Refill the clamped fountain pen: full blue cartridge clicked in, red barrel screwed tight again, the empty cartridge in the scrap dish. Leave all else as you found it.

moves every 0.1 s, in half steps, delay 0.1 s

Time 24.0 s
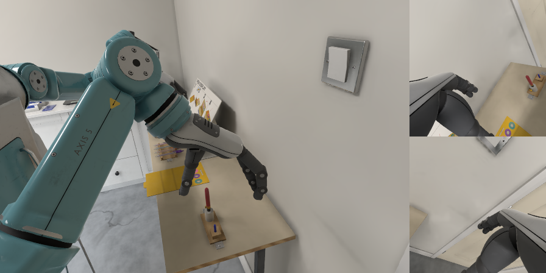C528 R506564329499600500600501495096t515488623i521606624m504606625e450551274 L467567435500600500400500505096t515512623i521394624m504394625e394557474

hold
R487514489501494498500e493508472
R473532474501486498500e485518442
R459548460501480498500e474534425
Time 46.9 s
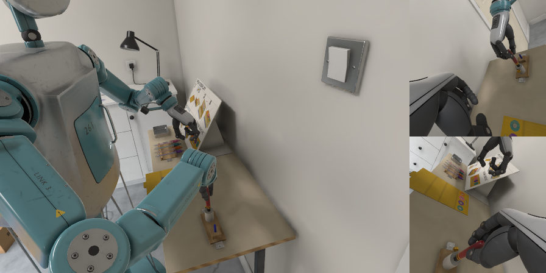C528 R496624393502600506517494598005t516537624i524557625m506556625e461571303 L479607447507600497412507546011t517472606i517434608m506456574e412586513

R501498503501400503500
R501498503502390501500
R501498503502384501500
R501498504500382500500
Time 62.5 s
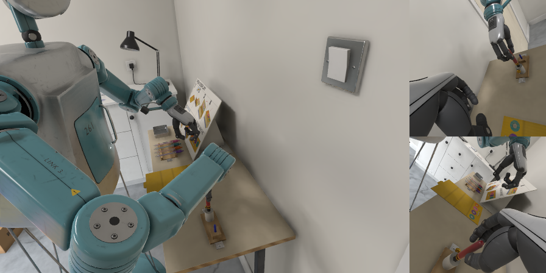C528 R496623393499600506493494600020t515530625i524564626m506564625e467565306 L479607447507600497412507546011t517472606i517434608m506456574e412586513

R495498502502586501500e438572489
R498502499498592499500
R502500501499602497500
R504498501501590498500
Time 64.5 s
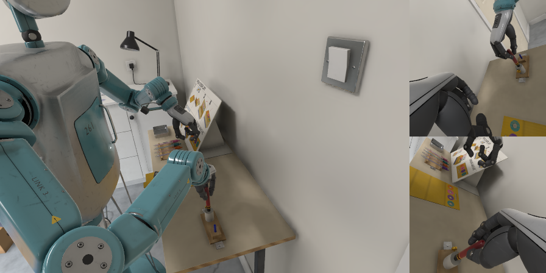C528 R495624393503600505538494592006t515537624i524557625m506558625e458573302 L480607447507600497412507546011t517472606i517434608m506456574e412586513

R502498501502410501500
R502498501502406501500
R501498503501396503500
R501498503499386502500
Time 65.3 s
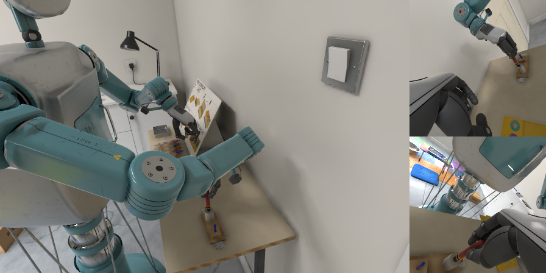C528 R496623394493600502406493532005t515537624i524557625m506557625e477565334 L480607447507600497412507546011t517472606i517434608m506456574e412586513

R499496504500384500500e506458608
R501498503498398499500
R500500500498440499500e500480542
hold
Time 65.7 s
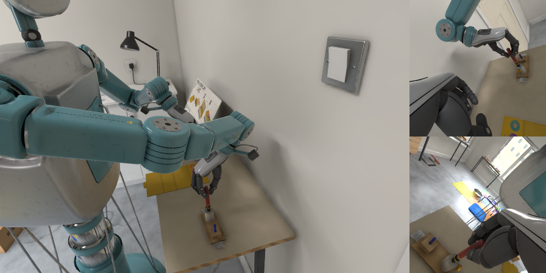C528 R496622394492600496410491457005t514537624i524557626m506557625e479558357 L479607447507600497412507546011t517472606i517434608m506456574e412586513

hold
hold
hold
R500500500
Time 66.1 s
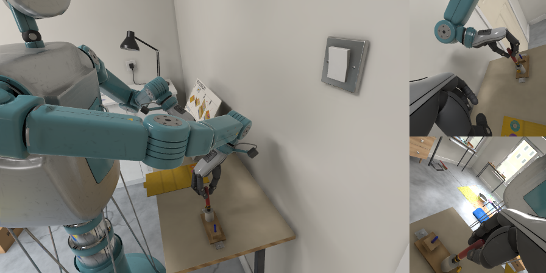C528 R496623394493600496411491455005t514537624i524557626m506556625e480556358 L479607447507600497412507546011t517472606i517434608m506456574e412586513

R500502500
hold
hold
R500472500501520498500t503507498
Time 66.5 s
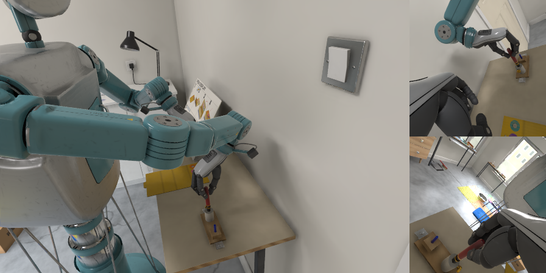C528 R496623394493600496411492455005t514537624i524557626m506556625e479557358 L480607447507600497412507546011t517472606i517434608m506456574e412586513

R503446499501542498500e519468454
R510440495501562498500e519464441
R516452497501576498500e511480432
R522472497502586501500e504498427
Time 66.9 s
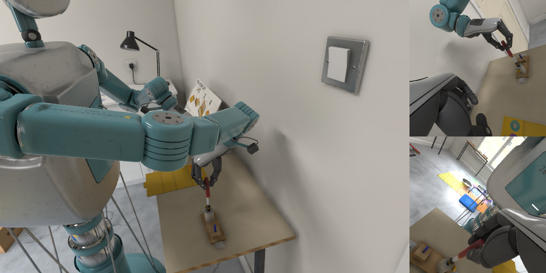C528 R497613394494600499401494488005t515537624i524557626m506556625e482552350 L479607447507600497412507546011t517472606i517434608m506456574e412586513

R529490495502588501500e499506425
R532502494502590501500e491518423
R531504496502590501500e486520421 L501500496
R534506495500588500500e482514424 L509506475
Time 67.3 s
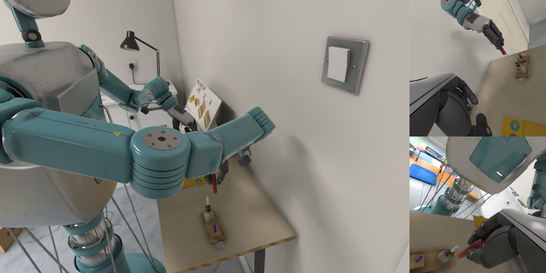C528 R503611393494600503411493545005t515537624i524557626m506556625e482553334 L480607447507600497412507546011t517472606i517434608m506456574e412586513

R537512496500588500500e481510428 L518514449
R548522496502588501500e478512437 L524520426
R555530494502588501500e479512450 L529522411
R561544494500584500500 L532524403
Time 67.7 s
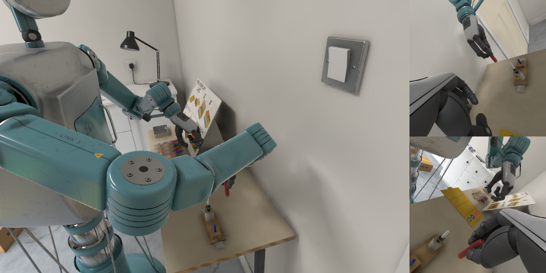C528 R513614392498600507465493593005t515537624i524557626m506556625e478555319 L483610435506600497412507546011t517472606i517434608m506456574e418591504

R563560497501576498500 L533524401498502499500
R547576498503552499500 L532524403
R527582497503528499500 L532524403
R509576499501512498500 L532524403
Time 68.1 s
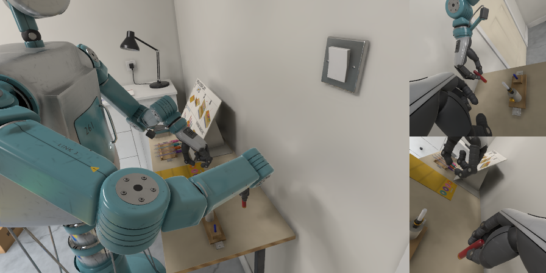C528 R524627391501600508512492599005t515537624i524557626m506556625e474560316 L490615414506600496412507547011t517472606i517434608m506456574e427596485

R502562501 L530526409
R500544500t502506498m500499499 L523536428
R500526500500500500500t502505499i499495499 L517544453
R499512502 L508546477
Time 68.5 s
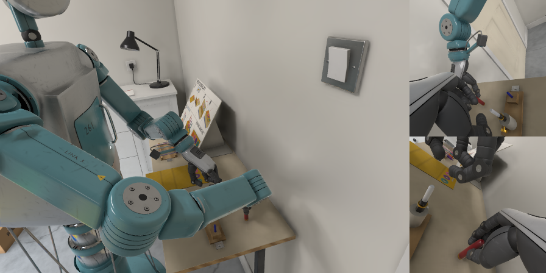C528 R525638391501600509515491598005t515537624i524557626m506556625e472568320 L495621397506600497412507547011t517472606i517434608m506456574e433597468

Rm500499500 L503546492
Rt501506498 L501544498
Rt501507498 L500538500
L499524502
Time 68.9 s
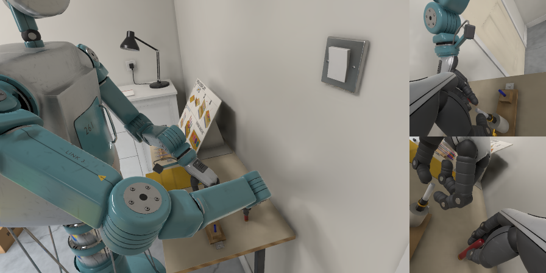C528 R525640391501600509515491598005t515537624i525557626m506556625e472568321 L496632394507600496412508547011t517472606i517434608m506456574e431598466

Rt502507498i498494498m500498499
hold
hold
Rt501504499i500497499m500499500 L502500501500498500500t501495500i501505500
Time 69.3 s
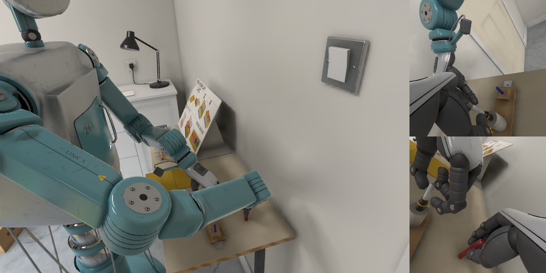C528 R525640391501600509515491598005t515537624i524557626m506556625e472568321 L496634394507600496412508547011t517472606i517434608m506456574e430599466

Rt500501500i501500500m500500501
Rt500499500i500501500m500501500 L502500501
Rt500498500i500502500m500502500 Lt500498500i500505500
R498496499t500497500i499502500m500503500 Li500505500
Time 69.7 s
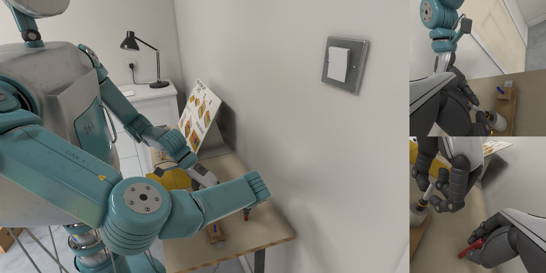C528 R525640391501600509515491598007t515536625i525558626m506557626e472568321 L497634394507600496412508546005t518467606i518439608m506456574e430599466

R500488500t500497500i500503500m500504500e505488493 Lt499499500i500505500
R500470500t500492500i499509499m500509500e507478486 Lt500498500i501505500
R500456500e507474481 Lt500497500i501505500
R501444498502500501500i500506499e506470477 Lt500501500i501505500
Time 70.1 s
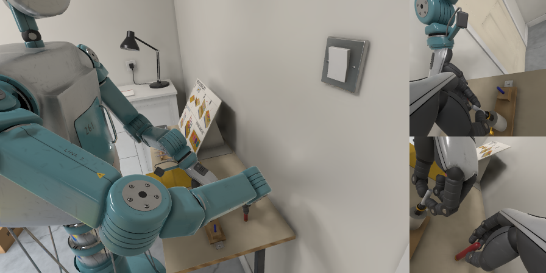C528 R525637391501600509515491598015t515532625i524562626m506561625e473566319 L497634394507600496412508546001t517466606i519444608m506456574e430599466

R498442493502504501500i500502500 L500500500502500501500t500498498i500503498
R493452476506518506500 L502498501504500508500t501490494i501509493m500500497
R487468459509532512500 L501496498505500510500t502482490i503514489
R485484448512538513500 L498494499496500492500t503482489i504515488m500500497
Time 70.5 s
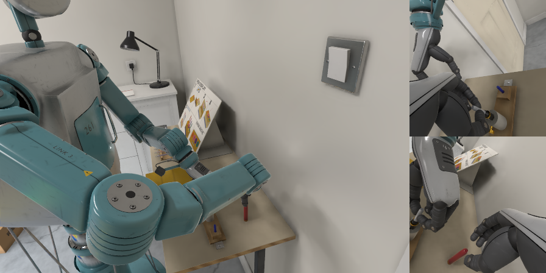C528 R524625389500599511521489597026t515527624i524568625m506567625e473560312 L497634394505600497411505546000t518465606i519447607m506456574e431599465

R483494445512540513500 L495492502489500477500t503481489i504517488m500500497
R481498447512540513500 L500492500499500497500m500500497
R481498447512540513500 L506490496511500523500i504518487m500500497e543478479
R480500448512542515500 L503488499504500508500m500500497
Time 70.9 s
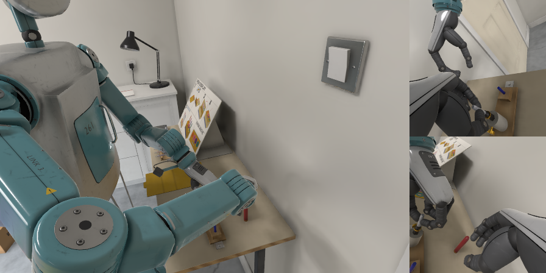C528 R520623378496598520550484585026t515527624i524568625m506567625e465558298 L497634394509600496412510546000t518464606i519447608m507456570e429599466

R479500457510542514500 L495486502490500480500
R472502467511540512500 L495484502494500487500t502481487m500500497
R470504472512540513500 L503484497503500510500
R466508475514542515500 L504476495i504518484m500500497
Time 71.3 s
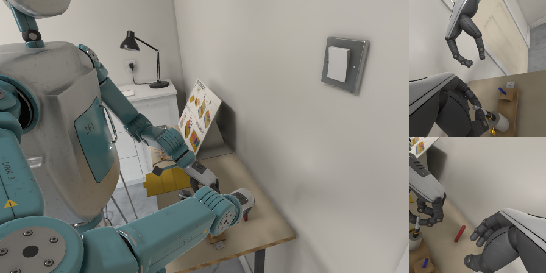C528 R515623369495595530574484565026t515527624i524568625m506567625e456555288 L496633395510599495412511546000t518463607i519447609m507456567e429599467

R464506483512542513500 L497468501500500500500
R462508489512542513500 L490474518501498498500
R463510491512542513500 L486474533503496499500t503482488m500499498
R463510491512542513500 L477486560506492502500
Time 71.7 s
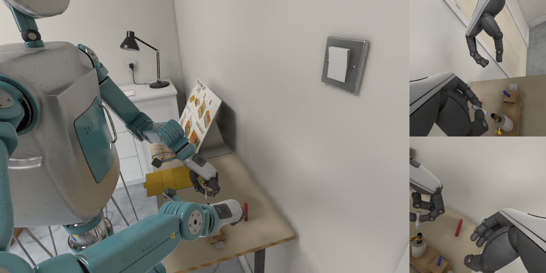C528 R506624365496591542593488534026t515527624i524568625m506567625e445559282 L496626396507600497411508545000t517463606i519447609m507456564e432598467

R460510494512542513500 L464498583508486503500
R459510496511540512500 L460504596510484501500
R465510496509536512500 L459506598510484501500e456502569
R480506497506524506500 L461506599510484501500
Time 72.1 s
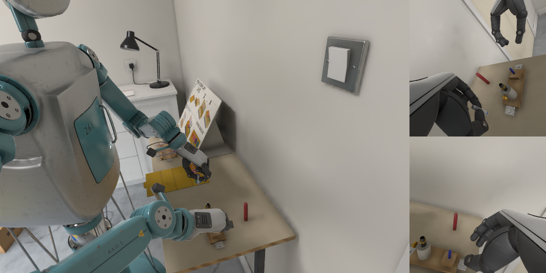C528 R498626364502587550600495503026t515527624i524568625m506567625e435566280 L489625414506600503407505536000t517463606i519447609m507455562e425600478

L460508596510486501500
L460508596510486501500
R500500500 L462506597509484503500
L462506597509484503500
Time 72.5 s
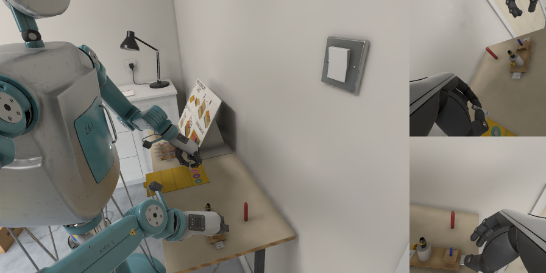C528 R496627364505586552600497496026t515527624i524568625m506567625e432568280 L480626436505599510403502526000t517463606i519447609m507455562e414598493

L460506596510484501500e449468567
L460506596510484501500
L460506596510486501500
L460506596510486501500
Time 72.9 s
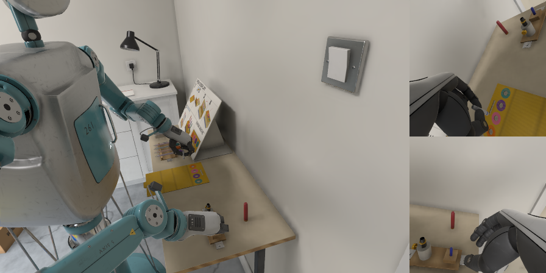C528 R496627364504586551600497496026t515527624i524568625m506567625e432568280 L472628458502598518401500515000t517463606i519447609m507455562e403592508

L462504597510484501500
L461506599510484501500
L462506597510484501500
L460506596510484501500e466414554
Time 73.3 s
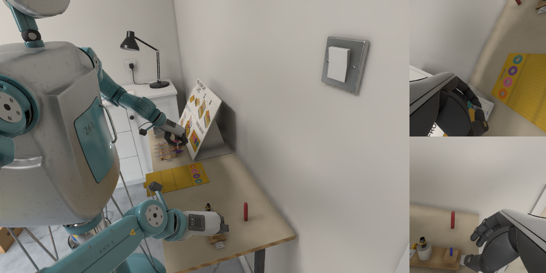C528 R496627364504586552600497496026t515527624i524568625m506567625e432568280 L463629479499597525400498503000t517463606i519447609m507455562e391579521

L460506596510484501500
L461506599510484501500
L461506599508484503500
L462506597508486501500
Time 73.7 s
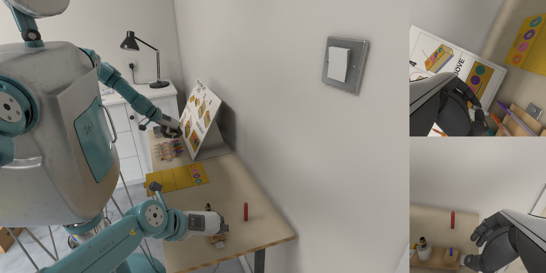C528 R496627364504586551600497496026t515527624i524568625m506567625e432568280 L455630501495595531400498491000t517463606i519447609m507455562e385559532

L462506597510486501500
L462506597510484501500
L461506599510484501500
L459506598510484501500
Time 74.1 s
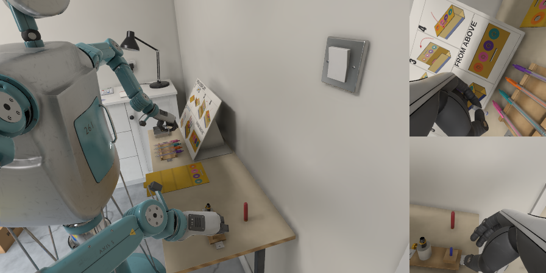C528 R496627364504586551600497496026t515527624i524568625m506567625e432568280 L447631522491593536402498480000t517463606i519447609m507455562e392535538

L459506598508484501500
L462504597508484501500
L460506596509484503500
L460508594509484503500
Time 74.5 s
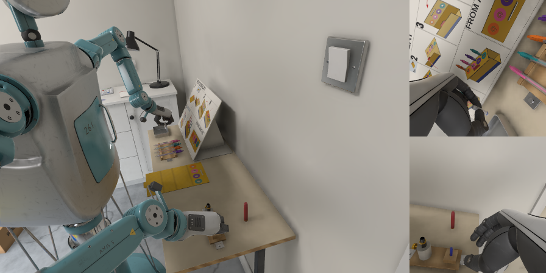C528 R496627364504586551600497496026t515527624i524568625m506567625e432568280 L438632544486590541405499469000t517463606i519447609m507455562e398523537

L465512587508486501500
L478526556506490500500
L489538524
L496528505
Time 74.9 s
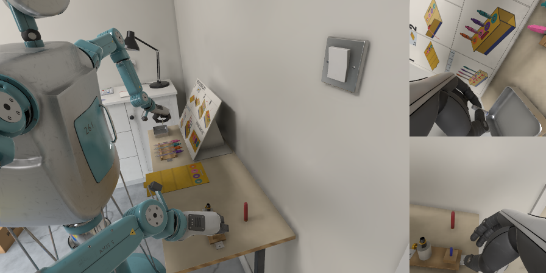C528 R496627364504586551600497496026t515527624i524568625m506567625e432568280 L432637559481588544408500461000t517463606i519447609m507455562e396524538

hold
hold
hold
hold
hold
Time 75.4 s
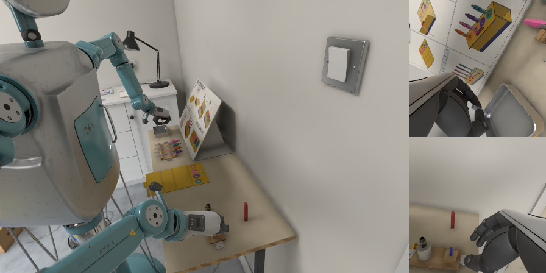C528 R496627364504586551600497496026t515527624i524568625m506567625e432568280 L432639560481588544408500461000t517463606i519447609m507455562e394528538

Rt501498500i500502500 Lt503482489i504519484
Rt500490501i499511502m499492494
Rt500477502i497525502m499481478
Rt500467499i493532499m499479462
Rt500470497i493527496m499487460
